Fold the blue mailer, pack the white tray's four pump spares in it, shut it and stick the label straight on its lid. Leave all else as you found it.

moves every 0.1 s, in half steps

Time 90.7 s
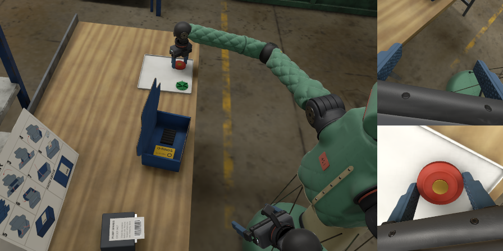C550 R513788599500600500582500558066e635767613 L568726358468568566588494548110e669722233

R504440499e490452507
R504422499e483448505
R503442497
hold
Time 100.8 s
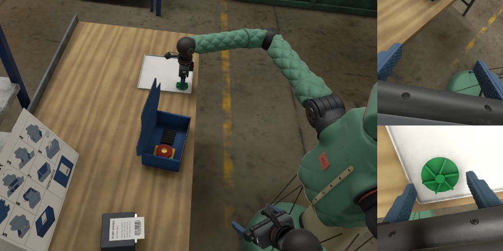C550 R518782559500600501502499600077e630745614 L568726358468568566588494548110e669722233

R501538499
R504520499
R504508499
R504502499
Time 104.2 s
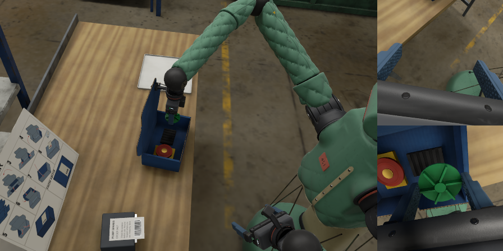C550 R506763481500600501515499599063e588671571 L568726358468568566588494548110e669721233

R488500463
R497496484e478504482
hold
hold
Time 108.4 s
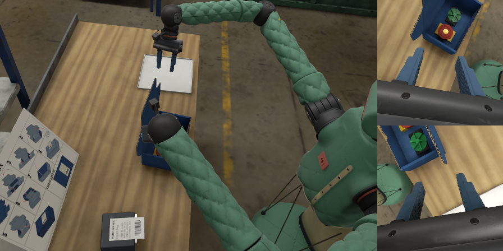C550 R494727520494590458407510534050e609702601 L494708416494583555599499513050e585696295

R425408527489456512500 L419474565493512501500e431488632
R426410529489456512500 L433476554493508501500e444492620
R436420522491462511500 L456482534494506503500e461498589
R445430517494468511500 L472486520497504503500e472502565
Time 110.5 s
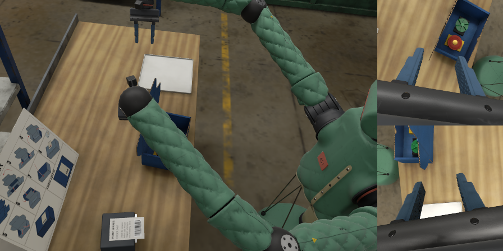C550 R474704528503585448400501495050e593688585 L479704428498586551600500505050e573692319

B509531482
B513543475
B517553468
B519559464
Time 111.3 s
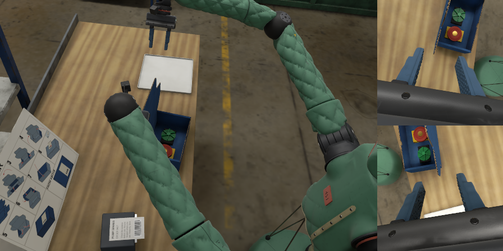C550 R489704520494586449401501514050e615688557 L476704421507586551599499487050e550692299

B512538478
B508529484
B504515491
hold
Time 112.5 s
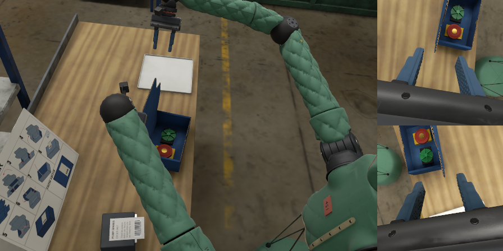C550 R492704518491586449402501518050e621688548 L475704420509586551599500483050e542692293

R503504497e481508490 L502506496e495518518
R503516495e481522490 L503518495e493532519
R502532496e479538492 L502534496e493546519
R502544496e482546495 L501546499e492554518
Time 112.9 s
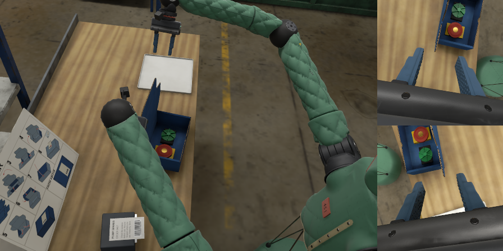C550 R492708518491586449402501517050e621692548 L475709420509586551599500483050e542697293

R501550499e483546496 L501548499e492556518
R503542500e483542493 L504540499e493552517
R504536499e482540492 L504536496e495550518
R504534496e481542490 L504534496e496550520
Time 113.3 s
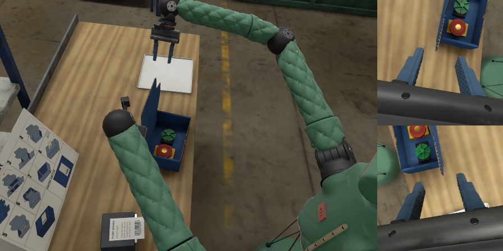C550 R492720518491586449402501518050e621702548 L475720420509586551599500483050e542706293

R503538495e481544490 L502538496e495552521
R503540497e481546493 L501542499e495554521
R501538499e481544493 L501540499e493552519
R501536499e482542492 L504538499e495552518
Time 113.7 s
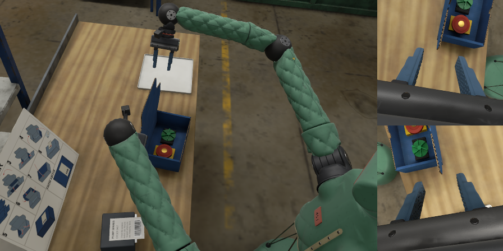C550 R492729518491586449402501518050e621711548 L475729420509586551599499483050e542716293

R503534497e482542492 L503536497e495550518
R503528497e482540492 L503530497e495546521
R503518497e481530490 L503516497e496534522
hold
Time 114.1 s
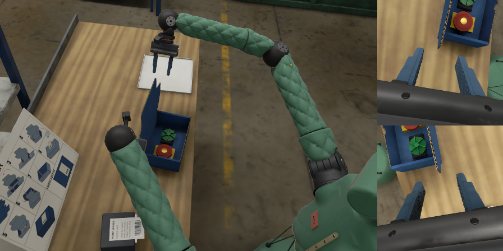C550 R492735518491586449402501518050e620719548 L475735420509586551599499483050e542723293

hold
hold
hold
hold
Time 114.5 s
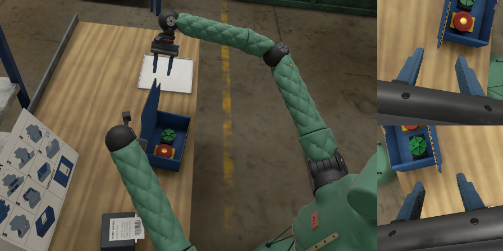C550 R492735518491586449402501518050e620719548 L475735420509586551599500483050e542723293

R500526482500500500475 L505528514500500500475
R499556463 L508558530
R498572456 L508574539e483544529
R498566459501500499486 L507566534501502499488e484538530
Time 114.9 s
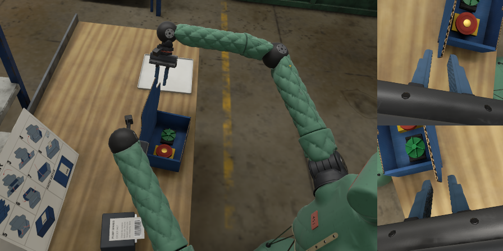C550 R491747511492586449402501518015e621722549 L476747426510586550598499483015e540728295

R500542467 L509544522
R502516482500500500487 L505518509500500500488
L504504502
R504500496500502500500 L506500500500498500500
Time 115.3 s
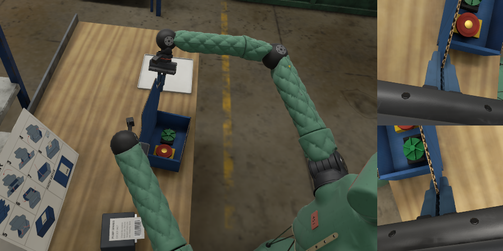C550 R491751509492586450402501518002e621723550 L477751428510586551598499482002e539731297

R507500493499514501500 L508500500500488500500
R515500492499526501500 L516500499500474503500
R523500490500540503500 L525502501501458504500e511474474
R526500487500552506500 L531502502501448504500e520456471
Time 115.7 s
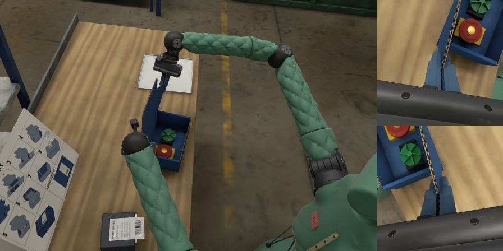C550 R495751508479586453408499540002e628725553 L480751428496585552600501505002e541727291

R529500482500562506500 L534502505501440504500e525444480
R529502479498564507500 L535502509501436504500e529434496
R528502475498566507500 L535504512501432504500e533420513
R524502473497566505500 L532504514503434503500e534418532
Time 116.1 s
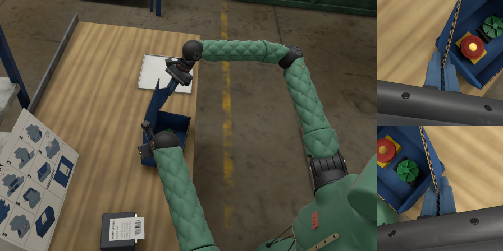C550 R500752505458584466432496574002e642730559 L486752430472583548589504545002e549711286

R521502470497566505500 L530504516503434503500e535416551
R519504467495564507500 L527504518504436504500e535422566
R516504467495564507500 L524504521505436503500e532432581
R512504465495564507500 L521504524505434503500e530440594
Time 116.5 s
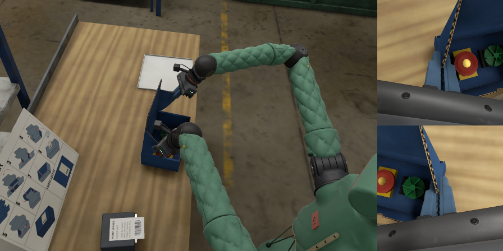C550 R504752499442581490477496597002e647728559 L491753434449580532557504582002e558692296

R507502466494558505500e480460481 L519504524507438502500e526454598
R504504469493556507500 L514504522507442502500e523464595
R507506475495544512500 L515506516508454509500
R510510478499534520500 L518510511509466516500
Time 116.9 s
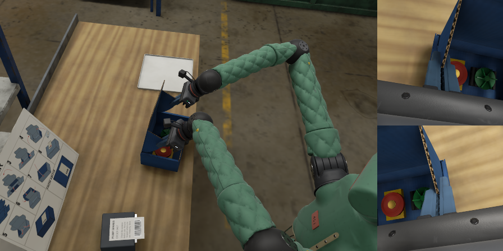C550 R505754493436576511517500599002e645720556 L495754439436576513519500598002e566681313

R516518485501518528500 L521516503508482527500
R522522491504504534500 L521522497507494534500
R521526497506498537500 L523524496506500537500e518484532
R520524498508496533500 L520524495505502536500e514490533
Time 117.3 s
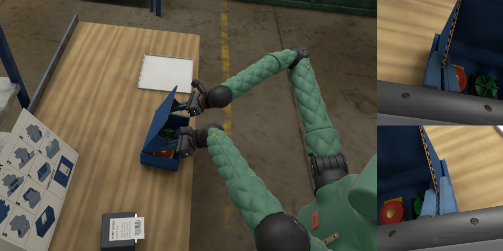C550 R509759491418555518523503597002e649731561 L499759439417555512513497599002e571676319

R516520497507496526500 L513518494504504529500e504498529
R510514496506496519500 L507512493502504520500
R507506496504498510500 L506506495499502511500
hold
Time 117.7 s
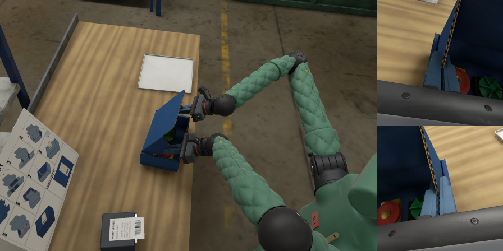C550 R510762491412543518521502598002e653742564 L500762438411544515515498599002e573674322

hold
hold
hold
R503498497500500500516
hold
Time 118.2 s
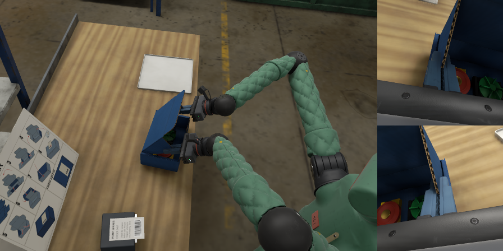C550 R510762491412544518521502598010e653742564 L500762438411544515515498599002e573674323

hold
R501496499
R507492499
R540476494501496499500
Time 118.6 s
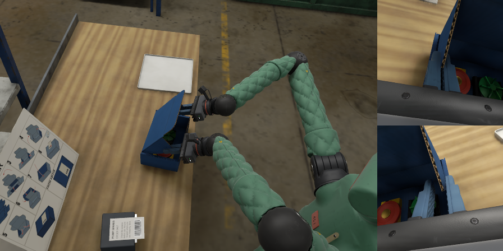C550 R511761491412544518521501598018e653743564 L500762438411544515515498599002e573674323

R571454490504490496500
R560424495512476486500
R527404503520462474500e513492499
R508392506524454467500e500452492
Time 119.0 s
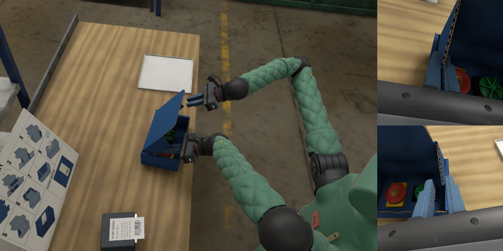C550 R521748491415552507504492600018e660749566 L501762439411544514515498599002e573674322

R507394505525454464500e492426485
R507396502523454466500
R501400499523452466532
R491422487524452467500
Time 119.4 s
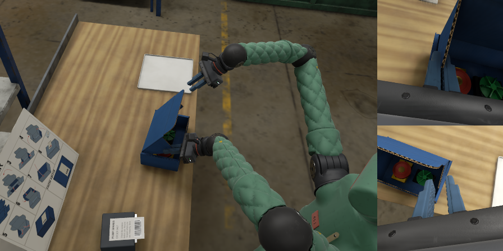C550 R522726492431572491466479591018e658730561 L500762438411544514515498599002e573674323

R479446473524454467500
R465466464523454466500
R456480457523452466500
R450488451524452467500e400414428
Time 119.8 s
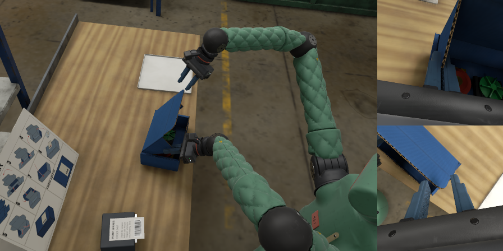C550 R513718484460590485427478565043e646706549 L500762438411544514515498599002e573674323

R450492448524454467500e394426423
R455502444524454467500
R458512438523456469500
R464520439521460470500
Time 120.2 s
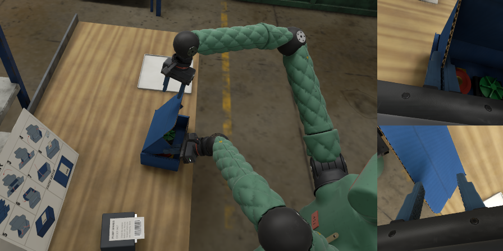C550 R504720474484598491408488538050e624691532 L500762438411544514515498599002e573674323

R470520446518466475500
R482516462512476484500
R491508475508486490500
R498502489504492496500
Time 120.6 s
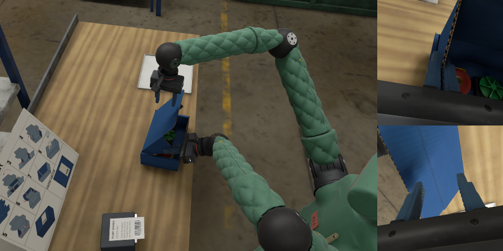C550 R499724465499600500402499518050e612686522 L500762438411544514515498599002e573674323

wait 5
R501496499
hold
hold
hold
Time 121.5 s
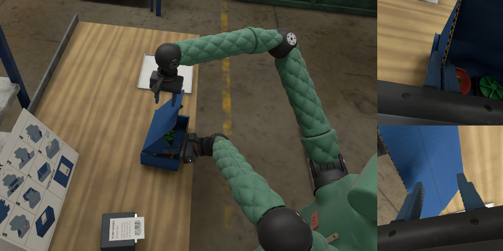C550 R499724465499600500402499518050e611686521 L500762438411544514515498599002e573674323

R519518497
R534540493
R540552494
R534552493
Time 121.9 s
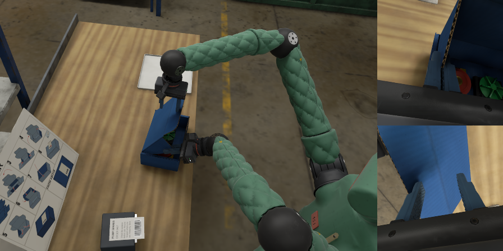C550 R504731464499600500402499518050e615688525 L500762438411543514515498599002e573674323

R523556496
R510558496
R499550499
R490540501
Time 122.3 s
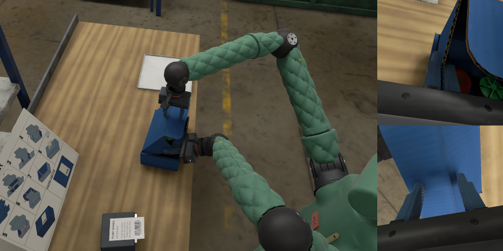C550 R507742464500600500402500518050e615691528 L500762438411543514515498599002e573674323

R484534501
R484530501
R490522501
R497510500 L503496497501500499516
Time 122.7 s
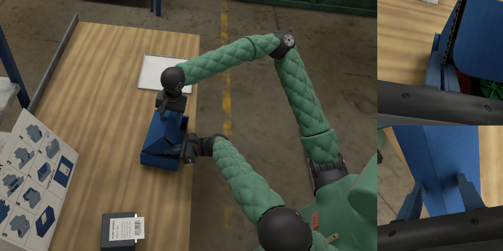C550 R504747464500600500402500518050e613693528 L500762438411543514515498599002e573674323

hold
hold
hold
L506494497
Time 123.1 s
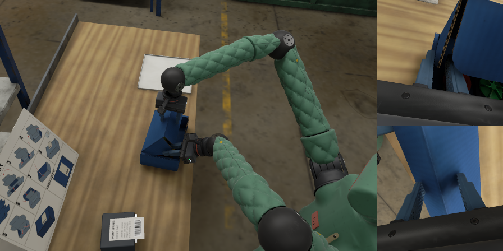C550 R504748464499600500402499518051e613693529 L501762438411543514515498599018e573674323

L527484494
L552472489e519482494
L574460474e532468482
L574456463500504497500e531468459
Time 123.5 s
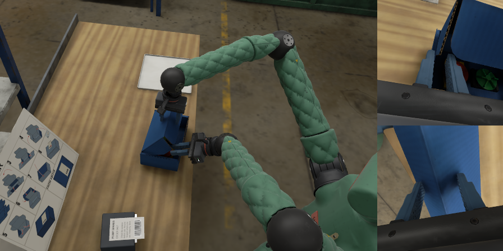C550 R504748464499600500402499518051e613693529 L510757436411544515515498599018e578669319

L522472459502522485500e494502409
L462492461503542470500e457542369
R496500496501500501500 L431506465502552463500
R497500497 L431508474503554462482e456562394
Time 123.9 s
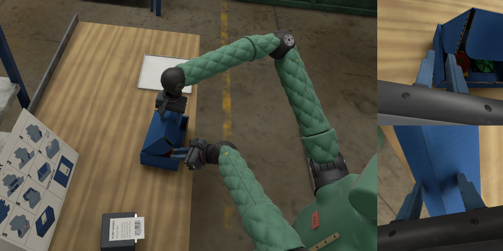C550 R504748464499600500402499518051e613693529 L507755428427558535538492592018e575673295

L440506492504548469500e457560437
L444504510506542473500e439580458
L447508516504538475500e417608467
L447512518504536478500e409626480
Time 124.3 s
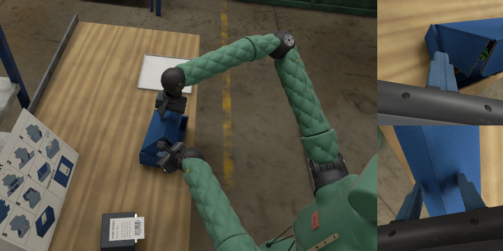C550 R504748464499600500402499518051e613693529 L496756429452569554560481578000e564688283

L446514521504536478500e405644493
L449516527504536478500e407654513
L447516528504538475500e414656536
R503498497 L445516531504542472500
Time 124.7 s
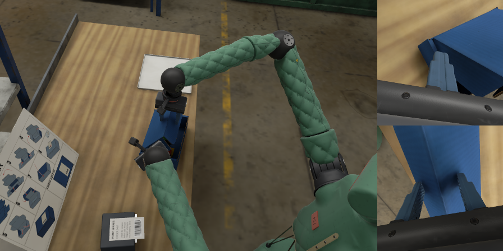C550 R504748464499600500402499518051e614693529 L483760435485574566575465556000e547716285

L450518540503544470500
L460522552503550468500
L478522560506548468500e463604657
L494520559504542472500e483576661
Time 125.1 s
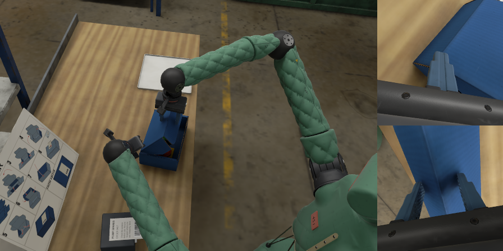C550 R504748464499600500402499518051e614693529 L473765445526571566579445528000e536741308

L503512548503534479500
L505508536502524485500
L510516523502512493500
L523538525
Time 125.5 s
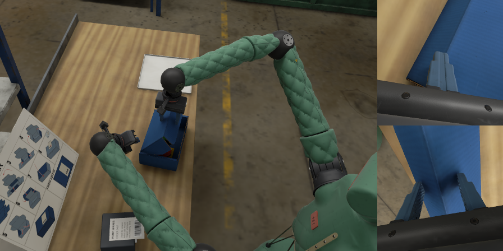C550 R504748464499600500402499518051e614693529 L474769453546565560575435512000e536749328

R509504495502500509500 L526544525
R519518494503500524500 L520532519
R527528494505500536500e535528542 L515516514
R527534494508500539500e536532543 L512508508
